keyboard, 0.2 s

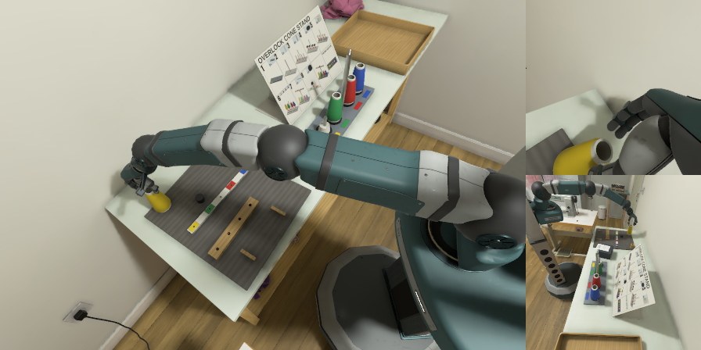R -444 703 435, 0 100 0, -95 0 32, 50, tips 15 14 124, 21 79 125, 4 79 126. Base. Camera 1636, -10 83 54, 99 11 0

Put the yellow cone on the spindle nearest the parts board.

> d1 f17
